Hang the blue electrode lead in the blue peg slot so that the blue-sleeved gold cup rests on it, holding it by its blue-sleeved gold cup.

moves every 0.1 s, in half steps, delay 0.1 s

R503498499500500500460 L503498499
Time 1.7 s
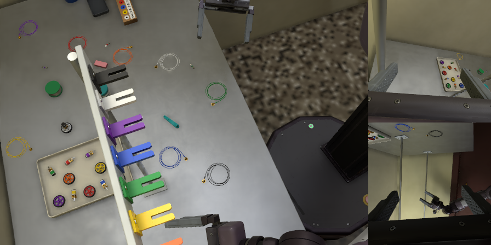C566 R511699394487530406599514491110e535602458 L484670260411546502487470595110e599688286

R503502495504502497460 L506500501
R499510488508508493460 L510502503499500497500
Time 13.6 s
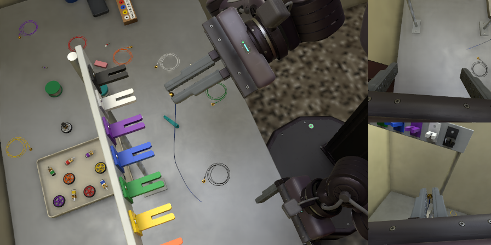C566 R488612310412523459454469583009e514663390 L531700277451584477469508595110e627696303

R528426427481508502500
R528434422483506498500
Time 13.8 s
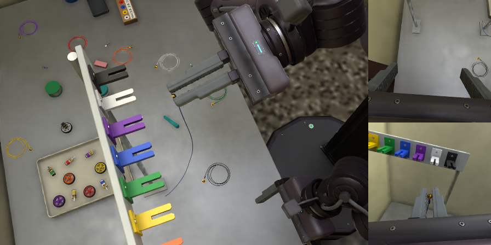C566 R490602304409518463459474587009e509652382 L531700277451584477469508595110e627696303

R525442428484504496500
R522452437486504497500
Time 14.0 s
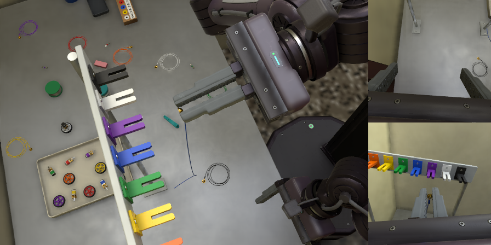C566 R493595295408517464461480590009e508643374 L531700277451584477469508595110e627696303

R520464452488502496500
R515474465492500498500
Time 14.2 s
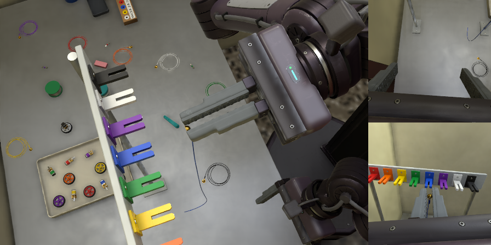C566 R495589286408516465463487592009e509634365 L531700276451584477469508595110e627696303

R510486480494500499500
R504494493
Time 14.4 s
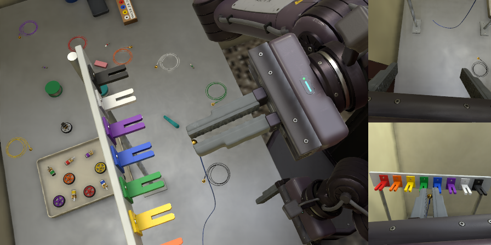C566 R497587282408516465463489592009e510632362 L531700277451584477469508595110e627696303

R502498501500498500500
hold
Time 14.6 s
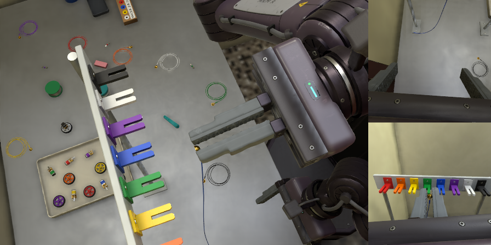C566 R497586282408515465463490592009e510632362 L531700277451584477469508595110e627696303

hold
hold
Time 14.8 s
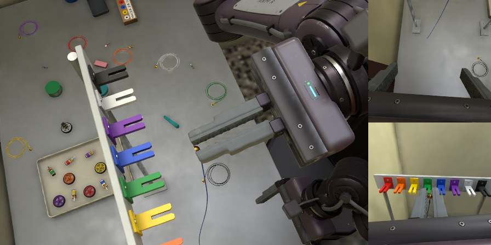C566 R497586282408516464462490592009e510632362 L531700277451584477469508595110e627696303

hold
hold
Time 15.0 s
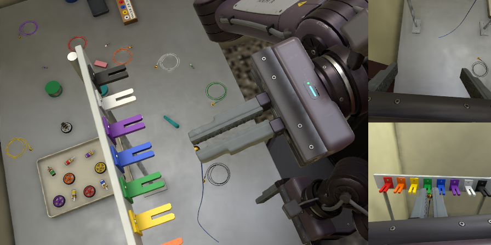C566 R497586282408516464462490592009e510632362 L531700277451584477469508595110e627696303

hold
hold
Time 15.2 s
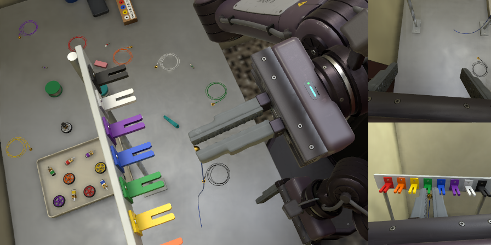C566 R497586282408516464462490592009e510632362 L531700277451584477469508595110e627696303

hold
hold
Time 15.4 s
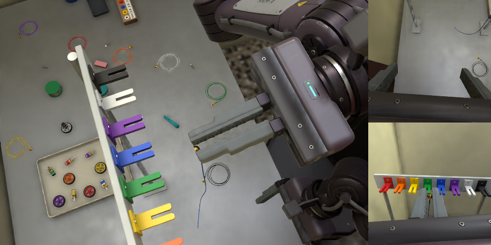C566 R497586282408516464462490592009e510632362 L531700277451584477469508595110e627696303

R501498503
hold
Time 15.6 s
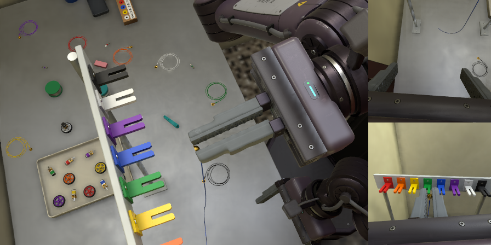C566 R497587282408516464462490592009e510632362 L531700277451584477469508595110e627696303

hold
hold
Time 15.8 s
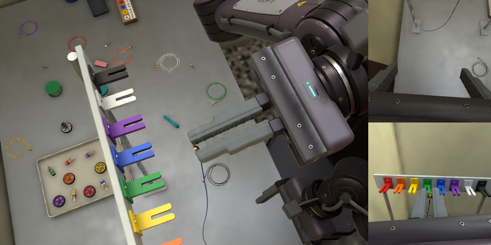C566 R497586282408516464462490592009e510632362 L531700277451584477469508595110e627696303

hold
hold
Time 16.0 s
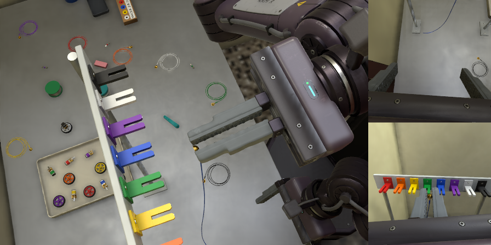C566 R497586282408516464462490592009e510632362 L531700277451584477469508595110e627696303

hold
hold
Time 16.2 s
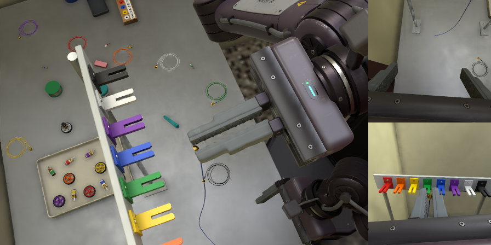C566 R497586282408516464462490592009e510632362 L531700277451584477469508595110e627696303

hold
hold
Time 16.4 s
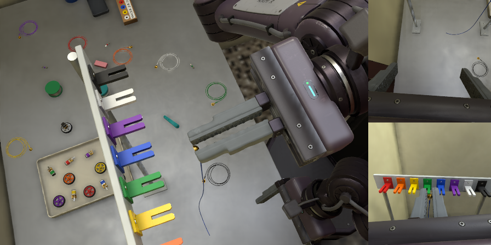C566 R497586282408516464462490592009e510632362 L531700277451584477469508595110e627696303

hold
hold
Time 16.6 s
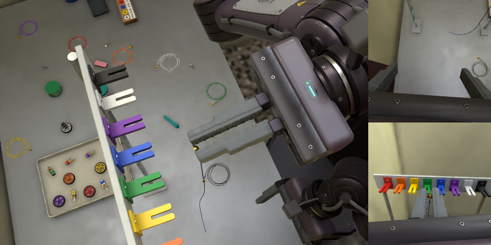C566 R497586282408516464462490592009e510632362 L531700277451584477469508595110e627696303

hold
hold
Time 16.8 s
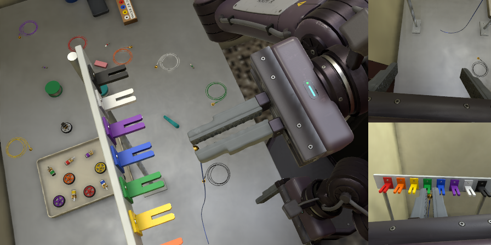C566 R497586282408516464462490592009e510632362 L531700277451584477469508595110e627696303

hold
hold
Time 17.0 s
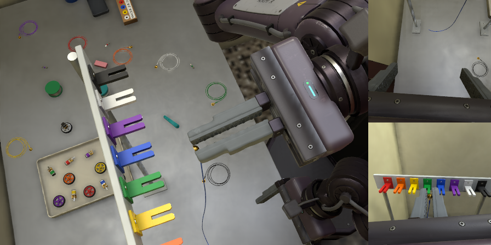C566 R497586282408516464462490592009e510632362 L531700277451584477469508595110e627696303

hold
hold
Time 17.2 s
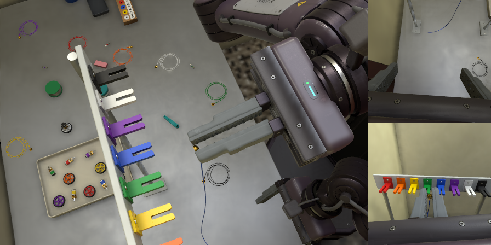C566 R497586282408516464462490592009e510632362 L531700277451584477469508595110e627696303

hold
hold
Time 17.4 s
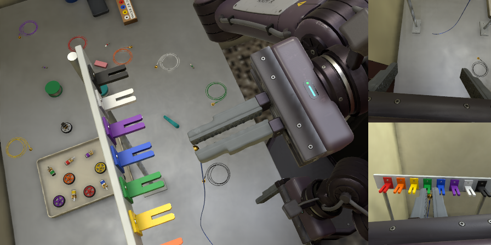C566 R497586282408516464462490592009e510632362 L531700277451584477469508595110e627696303

hold
hold
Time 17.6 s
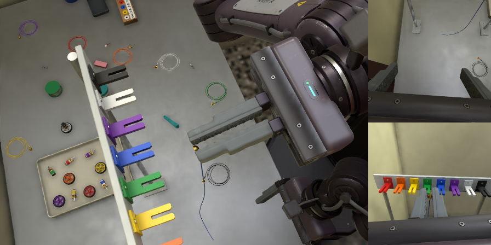C566 R497586282408516464462490592009e510632362 L531700277451584477469508595110e627696303

hold
hold
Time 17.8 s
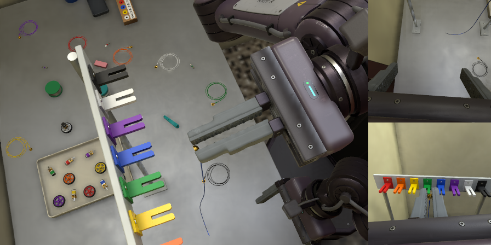C566 R497586282408516464462490592009e510632362 L531700277451584477469508595110e627696303

hold
hold
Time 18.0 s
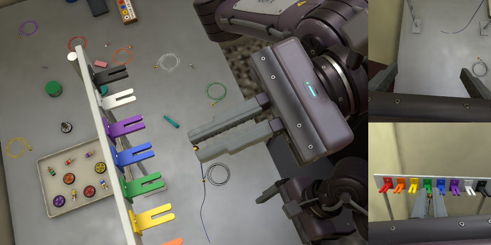C566 R497586282408516464462490592009e510632362 L531700277451584477469508595110e627696303

hold
hold
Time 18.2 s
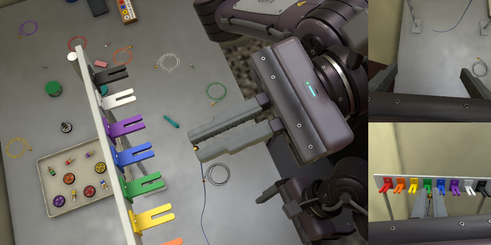C566 R497586282408516464462490592009e510632362 L531700277451584477469508595110e627696303

hold
hold
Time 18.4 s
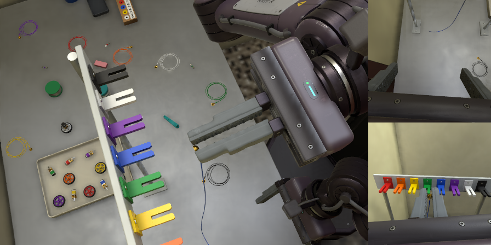C566 R497586282408516464462490592009e510632362 L531700277451584477469508595110e627696303

hold
hold
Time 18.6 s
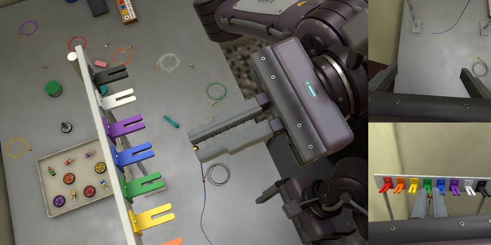C566 R497586282408516464462490592009e510632362 L531700277451584477469508595110e627696303

hold
hold
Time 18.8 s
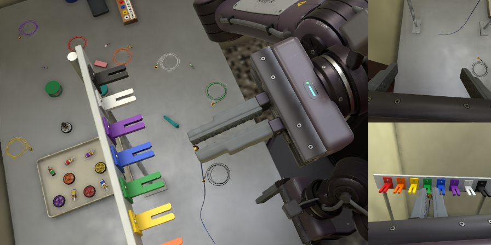C566 R497586282408516464462490592009e510632362 L531700277451584477469508595110e627696303

hold
hold
